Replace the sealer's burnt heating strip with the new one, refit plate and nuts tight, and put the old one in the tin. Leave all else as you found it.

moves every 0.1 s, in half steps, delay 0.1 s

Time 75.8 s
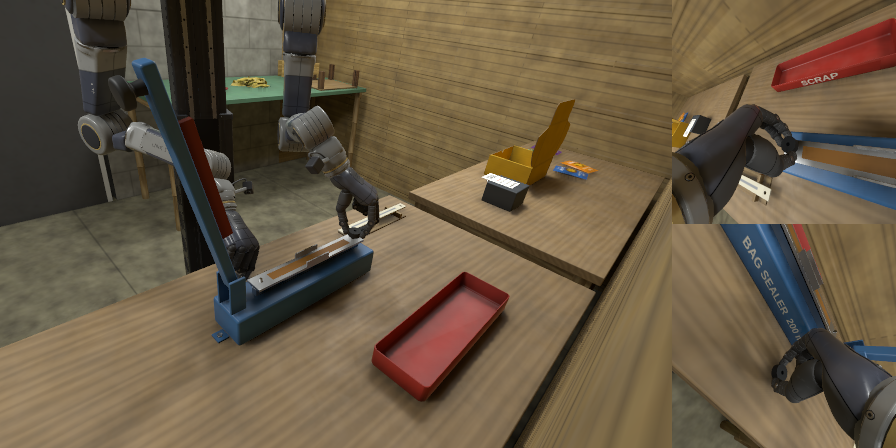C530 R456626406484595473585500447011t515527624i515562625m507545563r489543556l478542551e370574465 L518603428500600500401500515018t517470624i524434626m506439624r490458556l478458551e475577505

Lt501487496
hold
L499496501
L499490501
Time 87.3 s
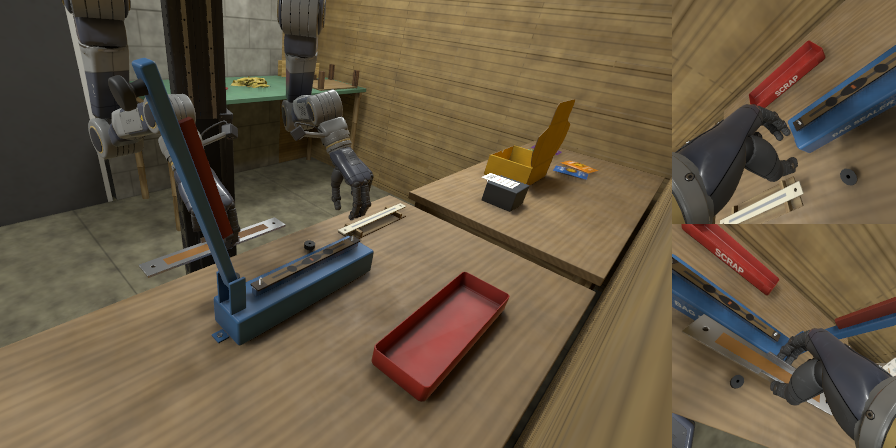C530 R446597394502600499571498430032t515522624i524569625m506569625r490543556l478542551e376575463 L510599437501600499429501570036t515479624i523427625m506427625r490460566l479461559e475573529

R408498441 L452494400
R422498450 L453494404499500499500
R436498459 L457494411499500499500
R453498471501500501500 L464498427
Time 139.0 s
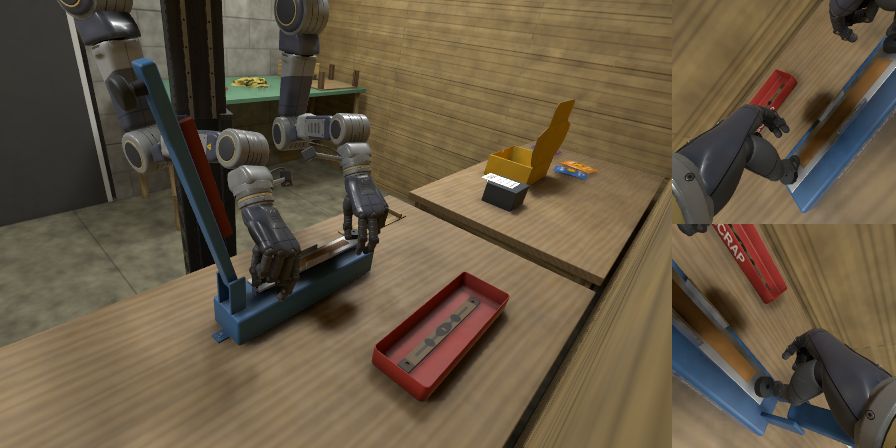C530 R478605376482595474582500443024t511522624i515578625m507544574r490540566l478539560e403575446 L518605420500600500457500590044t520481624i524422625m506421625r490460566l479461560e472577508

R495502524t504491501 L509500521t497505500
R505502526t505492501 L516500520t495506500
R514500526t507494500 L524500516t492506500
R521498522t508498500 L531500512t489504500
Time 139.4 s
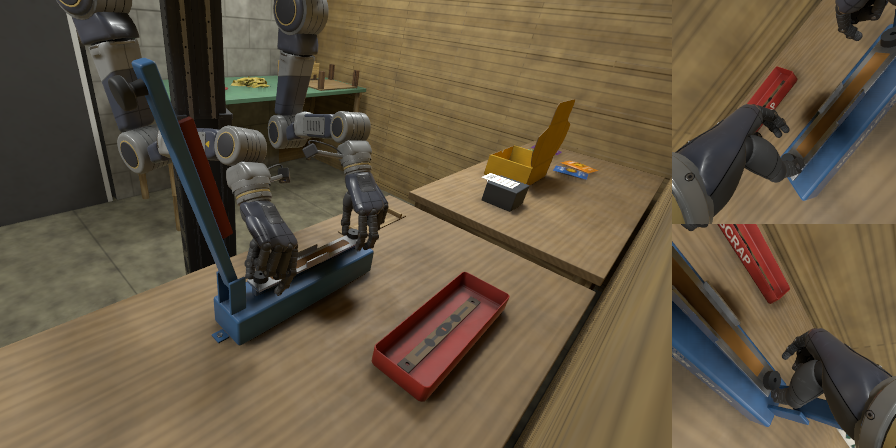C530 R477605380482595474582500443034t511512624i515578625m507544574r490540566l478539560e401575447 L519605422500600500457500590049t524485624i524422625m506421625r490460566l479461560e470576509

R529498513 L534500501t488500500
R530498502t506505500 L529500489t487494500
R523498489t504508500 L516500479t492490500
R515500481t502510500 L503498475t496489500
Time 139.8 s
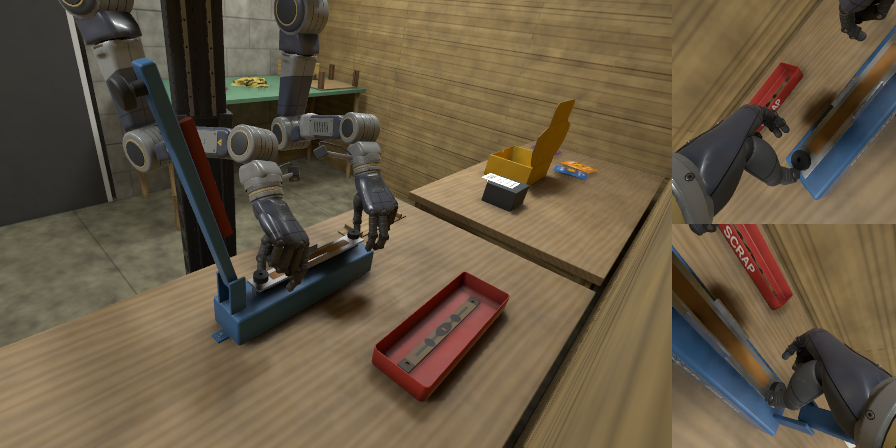C530 R482605382482595475582501443039t519507624i515578625m507544574r490540566l478539560e404575446 L524605423500600500457500590055t510491624i524422625m506421625r490460566l479461560e473577508

R503500475t499512500 L491498479t500493500
R492498474t495512500 L481498483t503494500
R481498474t492510500 L473498489t506497500
R474500478t490505500 L468500495t508500500
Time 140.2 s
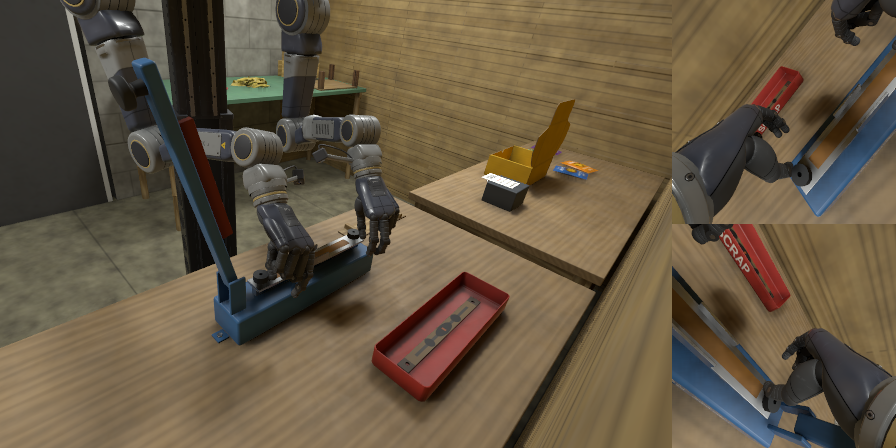C530 R484605378482595475582500443024t524522624i515578625m507544574r490540566l478539560e406574445 L523605418500600500457500590042t506479623i524422625m506421625r490460566l479461560e476577506

R469500488t488499500 L467500503t510503501
R469502499t489493500 L470500515t510507501
R473502512t492490501 L478502524t508511501
R483500519t497488501 L491502531t504512501
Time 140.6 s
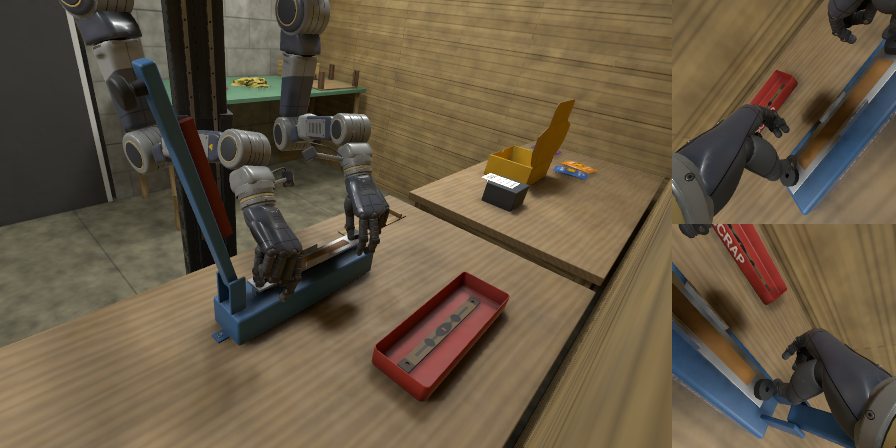C530 R478605376482595475582500443024t510522624i515578625m507544574r490540566l478539560e403575446 L517605419500600500458500591042t519479624i524422625m506421625r490460566l479461560e472577509

R495498524t500491501 L508502531t500510501
R504500524t502493500 L516500526t498505501
R498500521t504496500 L509500519
R490500515t506499500 L500500514t496500500
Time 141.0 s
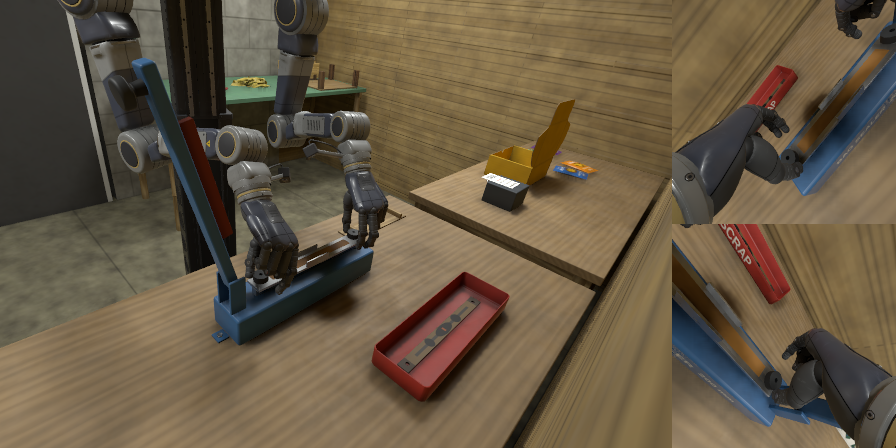C530 R477605381482595474582500443035t509511624i515578625m507544574r490540566l478539560e400575447 L519605425500600500457500590053t519489625i524422625m506421625r490460566l479461560e469576511

R488498508t506501500 Lt496498500
Rt503503500 Lt498497500
Rt501503500 Lt499497500
L499500501
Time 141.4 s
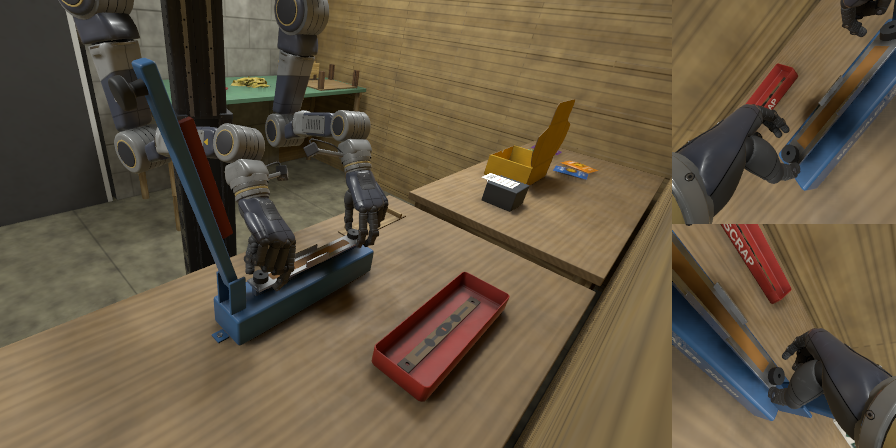C530 R476605382482595474582500443033t515513624i515578625m507544574r490540566l478539560e398576448 L519605426500600500457500590050t515487625i524422625m506421625r490460566l479461560e468576511

hold
Lt500499500
R501500501 L500498500
R516500502 L513498493
R530498502 L526498486
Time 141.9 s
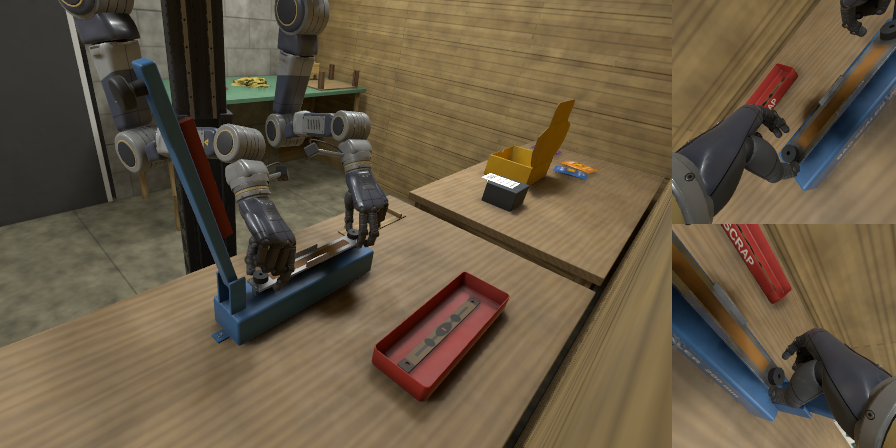C530 R476605382482595474582500443032t515515624i515578625m507544574r490540566l478539560e399576447 L519605425500600500457500590049t515485625i524422625m506421625r490460566l479461560e468576511

R532498502e530494499 L529498487
R531498501t502507500 L526498484t498493499
R527498491t503511500 L518498478t499489499
R519498479t502514500 L506498472t501488499
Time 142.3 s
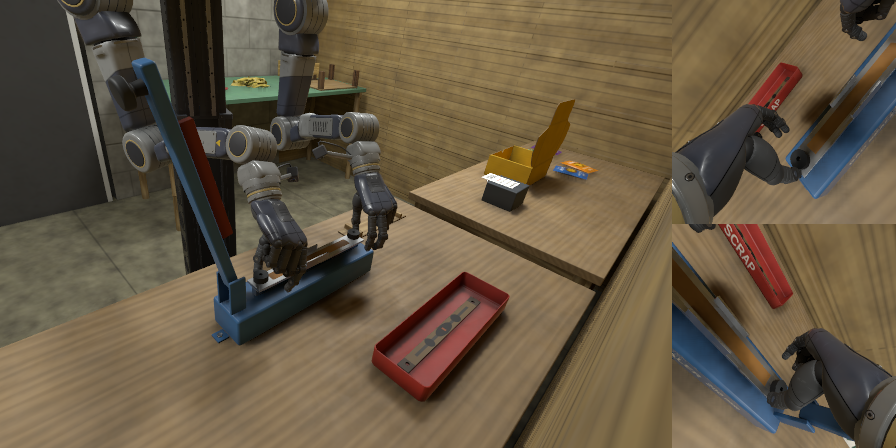C530 R482605383482595475582501443041t515505624i515578625m507544574r490540566l478539560e404575447 L524605423500600501457500590056t514493625i524422625m506421625r490460566l479461560e473577507

R506498469t499516500 L491500470t503489499
R492498466t496516499 L477500475t504492500
R478498468t491515499 L466498485
R469502477t491506499 L465498495t503500500
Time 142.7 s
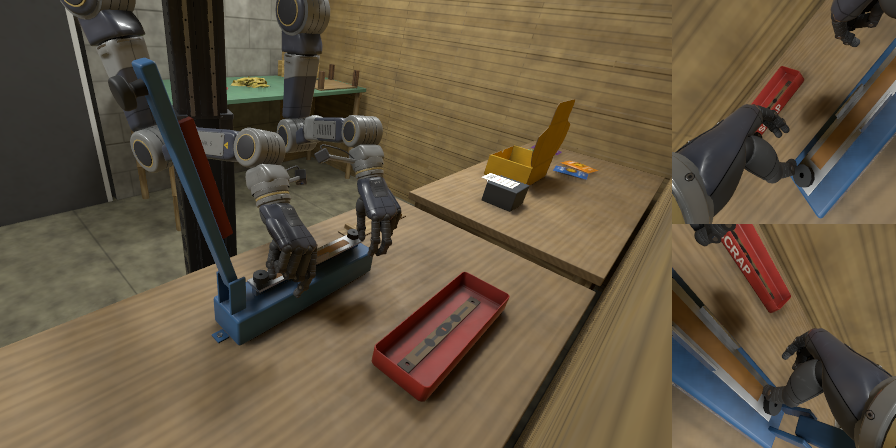C530 R485605378482595475582500443028t522518624i515578625m507544574r490540566l478539560e408573445 L524605418500600500457500590043t513479623i524422625m506421625r490460566l479461560e476577505

R468500492t496499500 L469498508t502503500
R470496504t499495500 L476498518t500505501
R477496516t501493501 L488498525t499506501
R485498522t502493501 L498500530
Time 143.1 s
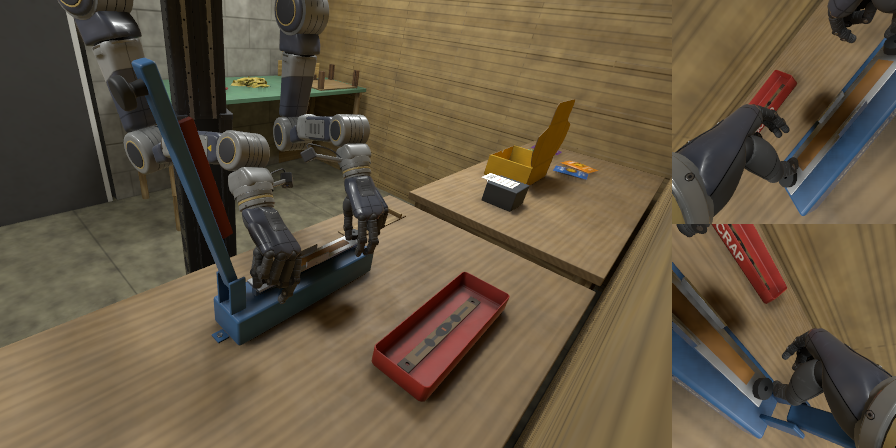C530 R478605375482595474582500443025t513521624i515578625m507544574r490540566l478539560e403575446 L517605419500600500457500591043t517480624i524422625m506421625r490460566l479461560e472577509

R495502527 L511502529t497506500
R506502533t504495500 L521500525t496506500
R516498529t504497500 L529500519t494505500
R526498525 L535500511t492502500
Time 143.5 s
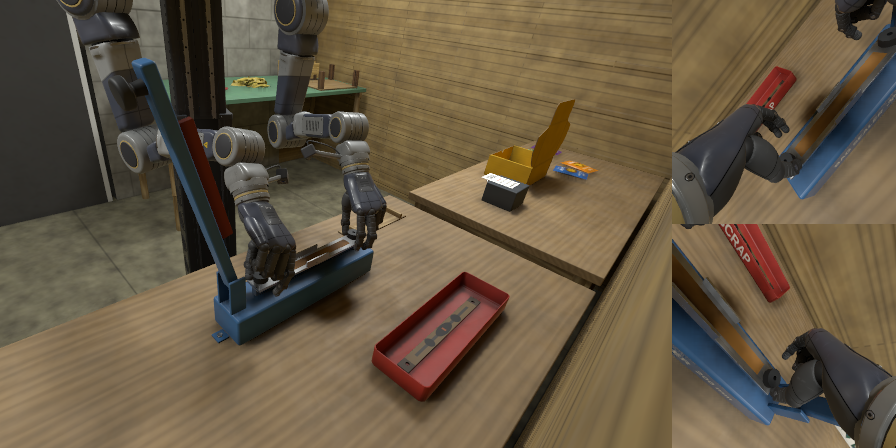C530 R477605381482595474582500443033t512513624i515578625m507544574r490540566l478539560e400575447 L519605424500600500457500590051t520488624i524422625m506421625r490460566l479461560e469576510

R531498512t504502500 L534500495t492498500
R531498498t504505500 L529498484t494495500
R523500486t501506500 L516498476t498494500
R513498476t499507500 L501498475
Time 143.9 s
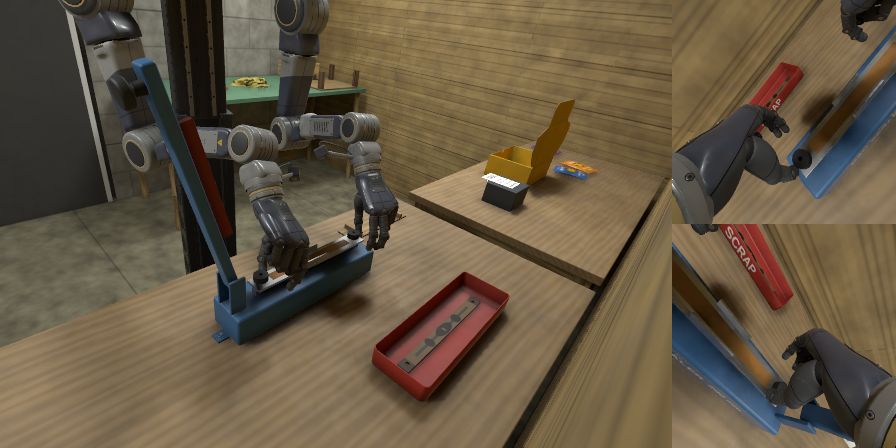C530 R483605383482595474582500443036t518510624i515578625m507544574r490540566l478539560e404575447 L525605423500600500457500590052t511489624i524422625m506421625r490460566l479461560e473577507

R501498472t497506500 L488498476t503498500
R489498469t494506500 L478498480t504499500
R478500474t493502500 L468500486t506500500
R469500479t493499500 L462500495t507502500
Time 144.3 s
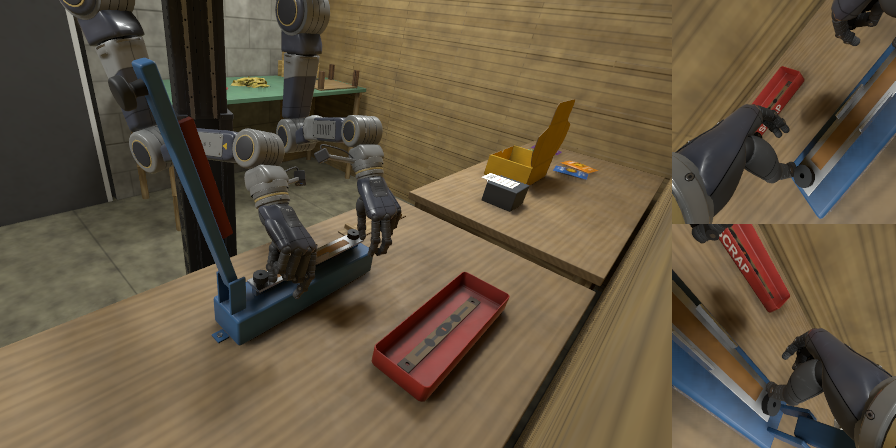C530 R485605378482595474582500443027t520519624i515578625m507544574r490540566l478539560e408573445 L524605418500600500457500590046t510483624i524422625m506421625r490460566l479461560e476577505

R465500492t495496500 L463500508t508504500
R465500503t497494500 L470502520t508508501
R473500515t499494500 L484500526t503507501
R484498524t501496500 L496500528t500505501
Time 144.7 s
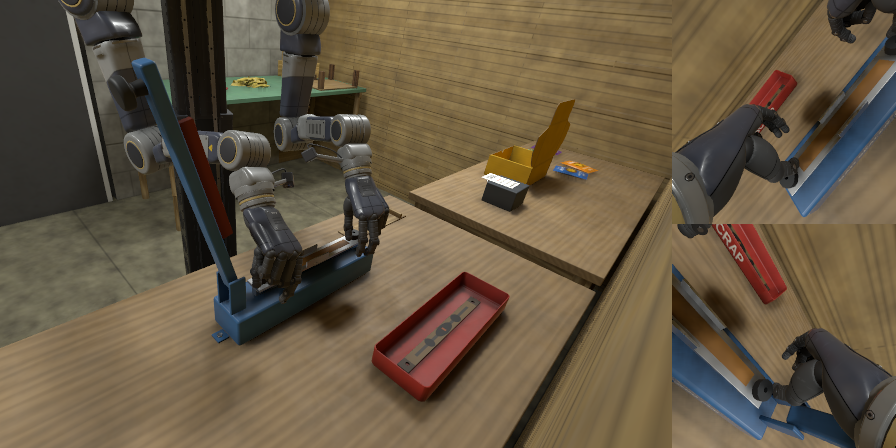C530 R478605375482595475582500443028t512519624i515578625m507544574r490540566l478539560e404575445 L518605418500600500458500591046t518482624i524422625m506421625r490460566l479461560e473577508

R496500528t502498500 L509500527t497500500
R504500527 L518500522t496498500
R504500518t504500500 L512498513
Lt493498499
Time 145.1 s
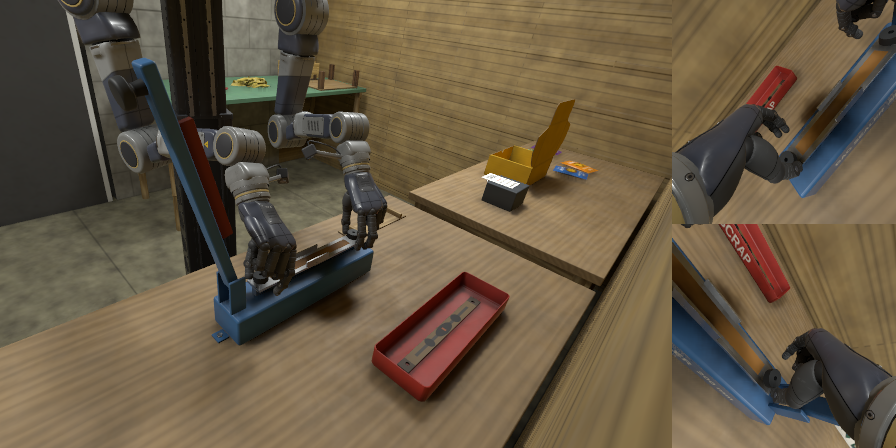C530 R476605381482595474582500443033t512513624i515578625m507544574r490540566l478539560e400576447 L518605423500600500457500590050t521486625i524422625m506421625r490460566l479461560e469576510

Rt504502500 Lt491498499
Rt503503500 Lt490498499
Lt489498499
Rt502504500 Lt489497499
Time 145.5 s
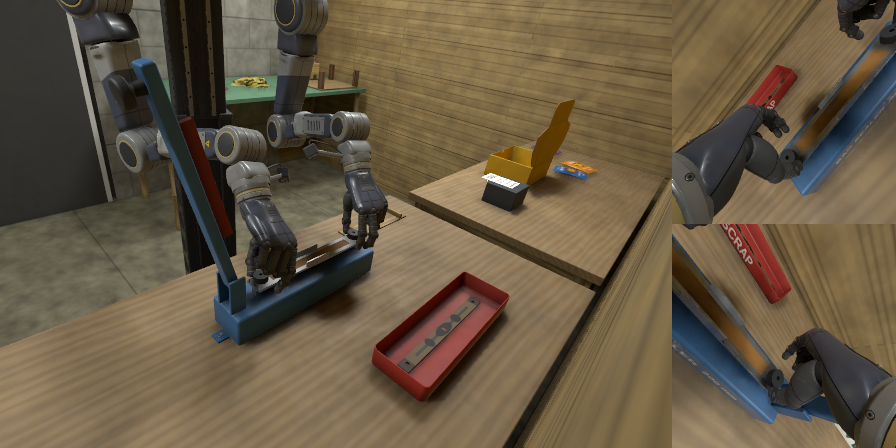C530 R477605381482595474582500443033t515513624i515578625m507544574r490540566l478539560e400576447 L518605424500600500457500590050t520486624i524422625m506421625r490460566l479461560e469576510

R500498503500496500500t501502500i500497500 L507498504499496499500t491499500i500503500m500503500
R490498510500466500500t500501500i500495500 L501498516500468500500t495499500i500505500m500505500
R476498518500434500500 L495500527501434499500t497499500m500505500
R474498514500420500500i500496500 L491500520500420500500t501500500i500505500m500505500
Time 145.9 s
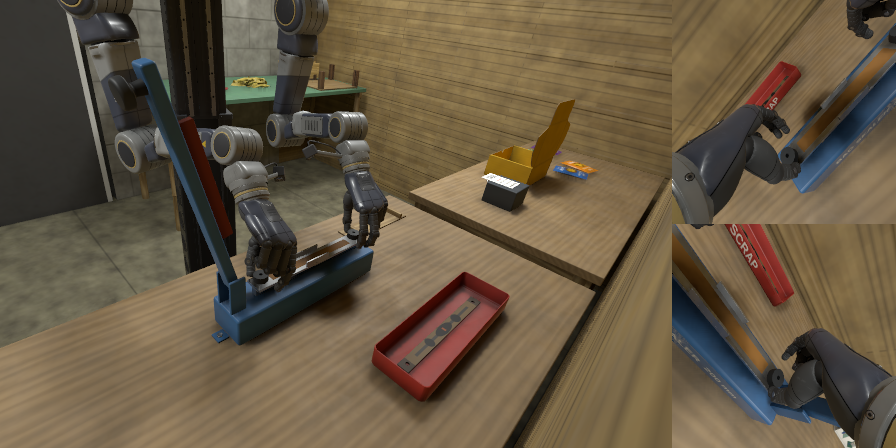C530 R476605382485595473588500453031t515514624i515575625m507544574r490540566l478539560e398576448 L519605425500600500447500585047t514486624i524424625m506424625r490460566l479461560e468576512

R486498505501416499500i500496500 L493498507500416500500i500504500m500505500
R493500498501416499500i500496500 L496498498501416499500i500504500m500505500
R496500496500420500500i500496500 L500498497500420497500i500504500m500505500
R499500499500446500500i500496500 L503498500499448499500i500504500m500505500
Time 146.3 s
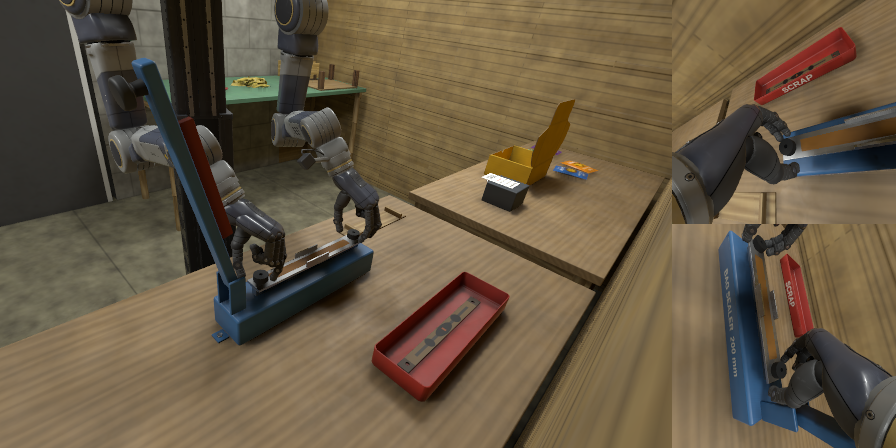C530 R473605383506595470598500521028t515514624i515570625m507544574r490540566l478539560e398576444 L518605428500600500405500531040t515486624i524430625m506431625r490460566l479461560e475577508

Ri500496500 L500498503500480500500i500504500m500505500
R496498504500496500500i500496500 Li500504500m500505500
Ri500495500 Li500504500m500505500
Rt500506500i500496499l500500499 Li500504500m500505500
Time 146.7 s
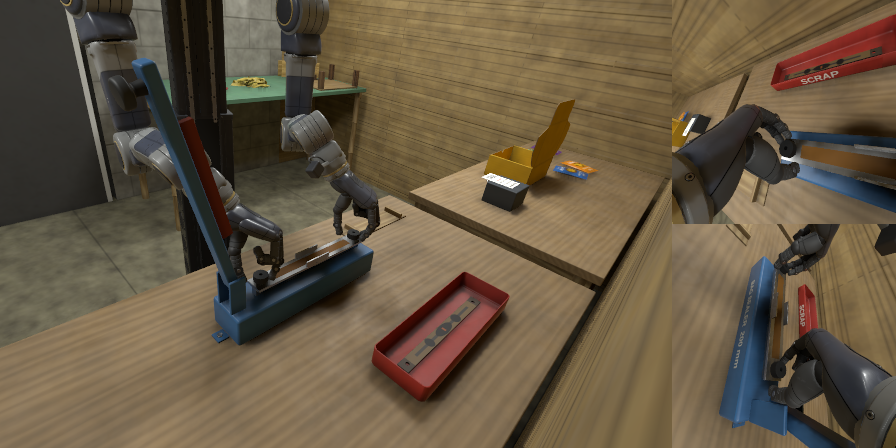C530 R474605383511595471593500537026t515515624i515567626m507544574r490540566l478539560e399575443 L518605428501600500401501515035t515486624i524435625m506437625r490460566l479461560e477577506

Rt500512499i501490497m500500498r500501498l501501498 Li500505500m500500499
Rt501518497i503484494m500500497r500500497l501500497 Li500505500
R497498500500504500500t501516497i503483494m500500497r500500497l501500497 L496500501500502500500t500494500i500501500m500503499
R496498501500524500500t501513497i503481494m500500497r500500497l501500497 L496500501500522500500t500489499i499502499m500506499r500500499l500500498
